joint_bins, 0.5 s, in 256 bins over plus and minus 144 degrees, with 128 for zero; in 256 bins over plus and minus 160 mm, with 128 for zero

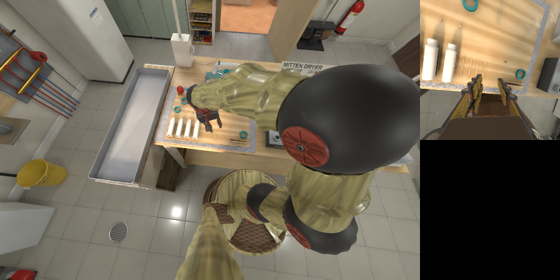R joints -38 -8 33 111 -20 50 39, 391 190 128, 9 -26 -96, 20 -94 27, 38. Torso joints 216. Base. Camera 32 198 796, 38 2 -92, 6 -100 0

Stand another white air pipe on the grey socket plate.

125 130 129 125 136 120 137 74 128 128 128 128
